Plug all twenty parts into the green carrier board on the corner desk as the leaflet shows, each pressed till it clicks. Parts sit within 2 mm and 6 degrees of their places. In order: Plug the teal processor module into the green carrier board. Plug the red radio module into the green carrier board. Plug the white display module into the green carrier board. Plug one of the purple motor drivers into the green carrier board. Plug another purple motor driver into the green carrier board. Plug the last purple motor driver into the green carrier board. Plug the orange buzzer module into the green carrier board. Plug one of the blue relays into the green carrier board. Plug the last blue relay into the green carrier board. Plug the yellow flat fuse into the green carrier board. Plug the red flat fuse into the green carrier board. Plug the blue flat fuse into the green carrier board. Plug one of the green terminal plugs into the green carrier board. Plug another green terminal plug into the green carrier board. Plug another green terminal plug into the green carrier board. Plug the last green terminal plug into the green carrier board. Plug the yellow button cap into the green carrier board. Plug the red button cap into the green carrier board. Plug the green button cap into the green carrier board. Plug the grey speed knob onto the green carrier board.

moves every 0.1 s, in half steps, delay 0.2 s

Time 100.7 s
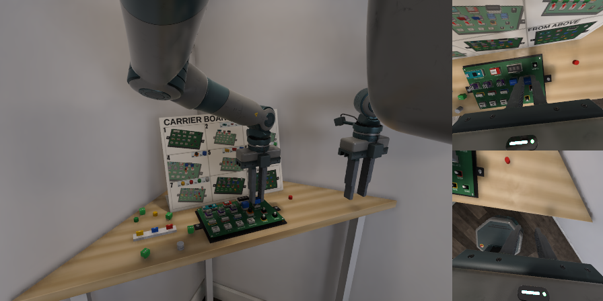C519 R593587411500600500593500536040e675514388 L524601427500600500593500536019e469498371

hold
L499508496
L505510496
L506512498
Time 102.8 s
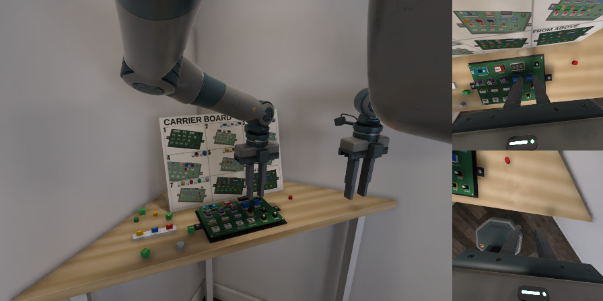C519 R593587411500600500593500536040e675514388 L522596426500600500592500540027e467495371

L370496447500432500500
L357498443500426500500
L354498440499424498500
L353498438500424500500
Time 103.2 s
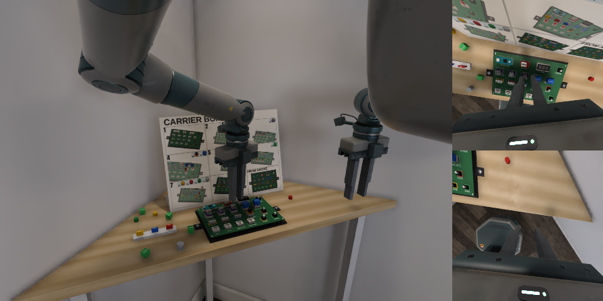C519 R593587411500600500593500536040e675514388 L505595419499600501574500568018e452494364

L353498438500424500500
L351498439500424500500
L351500439500424500500
L351500439500424500500e421490409
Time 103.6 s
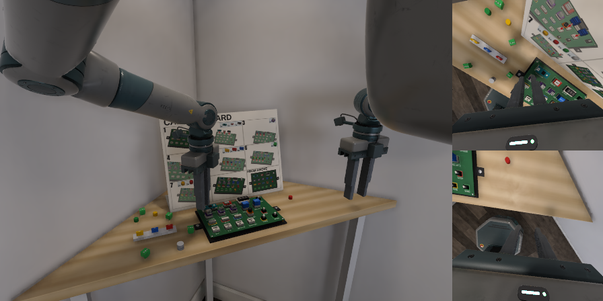C519 R593587410500600500593500536040e675514388 L480595409500600501537500593018e433493350

L355502441500424500500e430488410
L370508447500430500500e444490422
L389518453500438500500
L418524464500454500500
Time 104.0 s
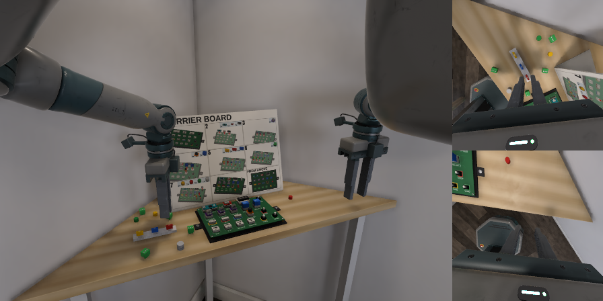C519 R593587410500600500593500536040e675514388 L455595399500600500493500600018e418492334

L446524475500468500500
L470516487
L488508494500492500500
hold
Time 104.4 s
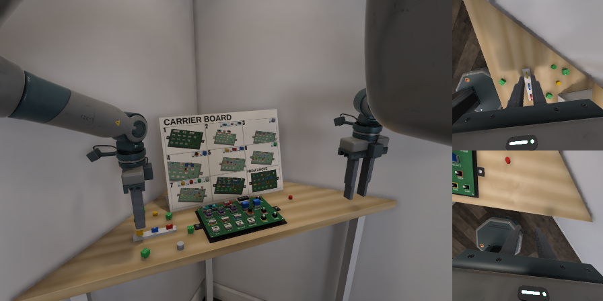C519 R593587410500600500593500536040e675514388 L442599393500600500467500594018e412492324

hold
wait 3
L503500498
L503504498
L503516498
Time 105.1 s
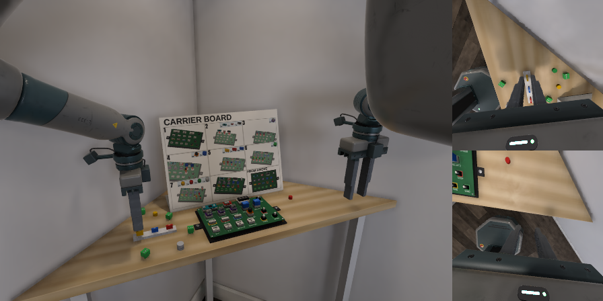C519 R593587410500600500593500536040e675514388 L441600393500600500465500594018e412492323

L500526497
L500530497
L502526499
L502516499
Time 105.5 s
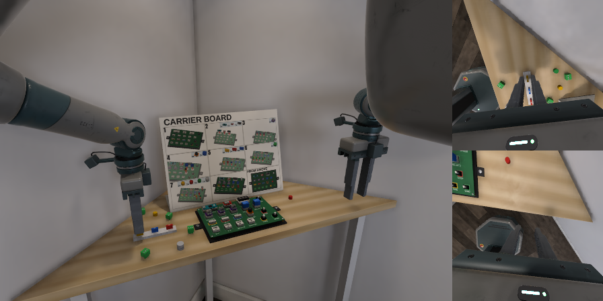C519 R593587410500600500593500536040e675514388 L441603393500600500465500594018e413494323

hold
hold
L500498497500498500482
hold
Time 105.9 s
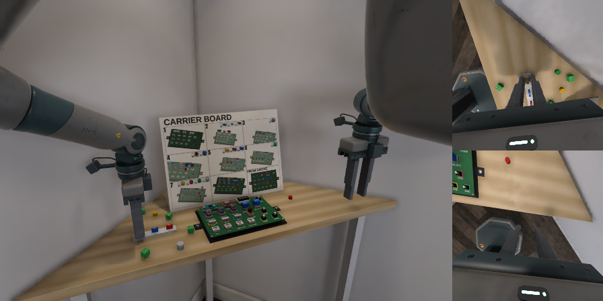C519 R593587410500600500593500536040e675514388 L441606393500600500465500594018e414496324

hold
hold
hold
hold
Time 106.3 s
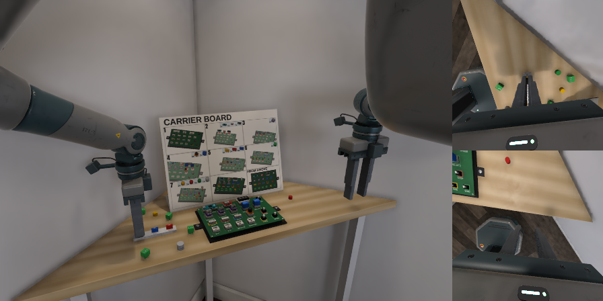C519 R593587410500600500593500536040e675514388 L441606393500600500464500593005e414496324

L502482499
L506462501
L518438504
L538426507
L567436512
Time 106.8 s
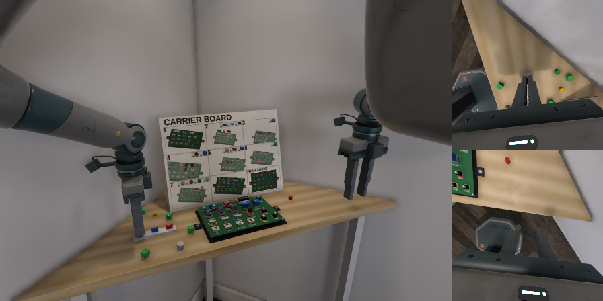C519 R593587410500600500593500536040e675514388 L441604393500600500464500593005e413495324

L593458517
L618482524
L633494527e555516576
L642498528
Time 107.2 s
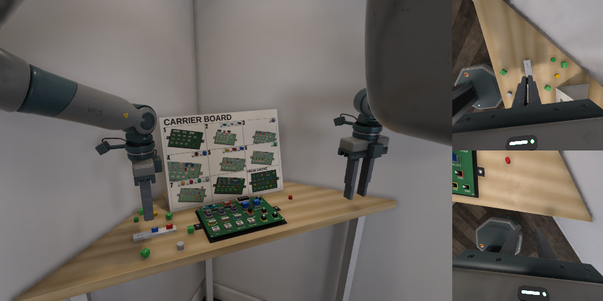C519 R593587410500600500593500536040e675514388 L450594395500600500464500593005e413491326

L642500528
L628508527
L608518521
L579526515
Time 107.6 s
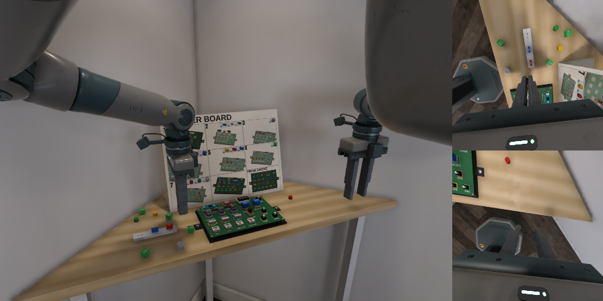C519 R593587411500600500593500536040e675515388 L473593400500600500464500593005e423494339

L553524510
L526518505
hold
hold
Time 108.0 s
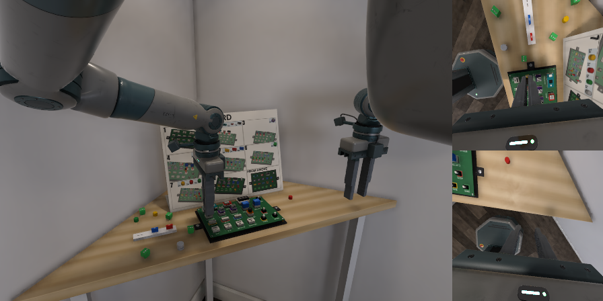C519 R593587411500600500593500536040e675515388 L488597404500600499464500593005e433499347

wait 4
L498498497
hold
hold
L499498496
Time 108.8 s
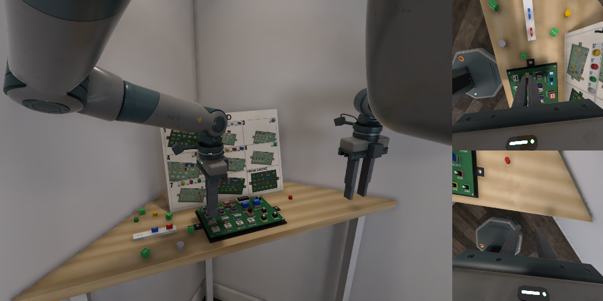C519 R593587411500600500593500536040e675515388 L490598404500600500464500593005e434500348

hold
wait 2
L499506498
L500514497
L500518497
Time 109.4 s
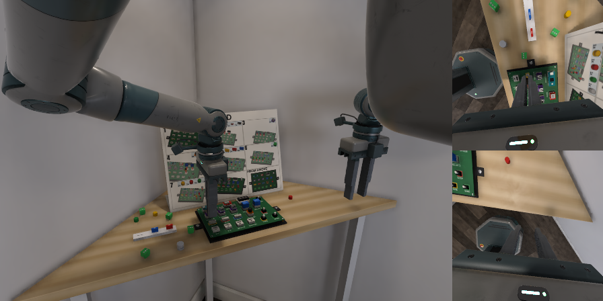C519 R593587411500600500593500536040e675515388 L490598404500600500464500593005e433500348

L499518496
L496514495
L492512493
L494510492
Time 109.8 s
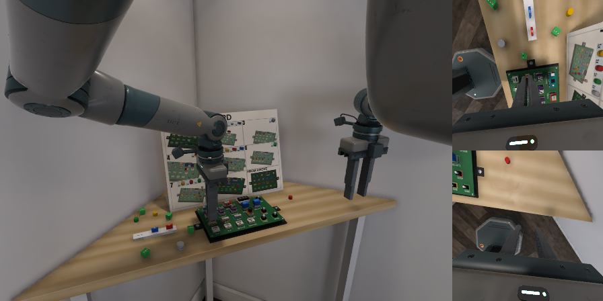C519 R593587411500600500593500536040e675515388 L490601404500600500464500593005e434501347

L498510494
L502510496
L508512497
L505514496
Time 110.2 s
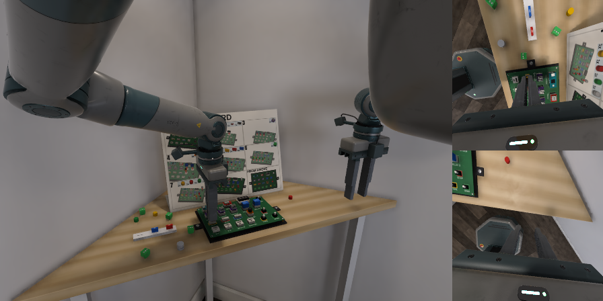C519 R593587410500600500593500536040e675514388 L490601404500600500464500593005e434502347

L501514494500500500500
L500512493
L500512493
hold
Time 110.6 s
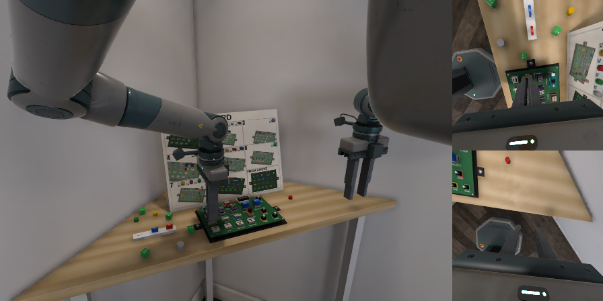C519 R593587410500600500593500536040e675515388 L490602404500600500464500593005e435502348

hold
L498502494
L498498494500500500510
L498496494500500500509
hold
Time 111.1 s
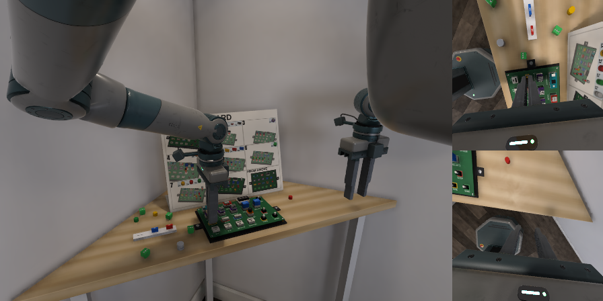C519 R593587411500600500593500536040e675515388 L490602404500600501464499593005e435502347

L499496498
L499494498
L499482498
L495468496
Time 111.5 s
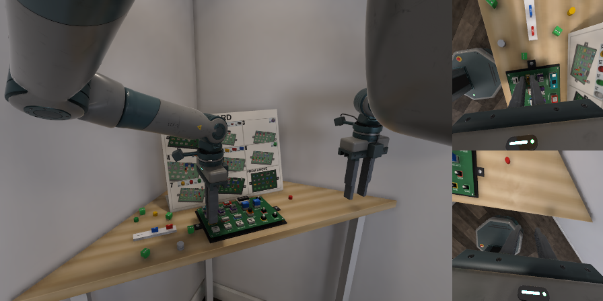C519 R593587410500600500593500536040e675515388 L490602403500600501464499593014e434502347

L476460495
L454462492
L419472489500502500500
L391488485499502498505
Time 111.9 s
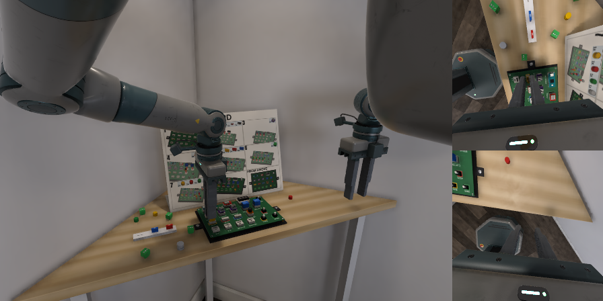C519 R593587411500600500593500536040e675514388 L488598403500600501464499593014e433500347

L377506483
L380518483500502500500e455486451
L406526485
L434524489
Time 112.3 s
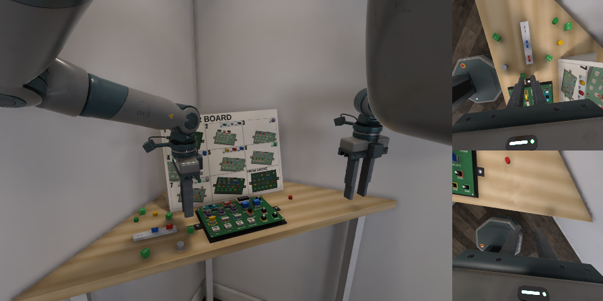C519 R593587410500600500593500536040e675514388 L471596401500600500465500594019e424496339

L465518494
hold
hold
hold
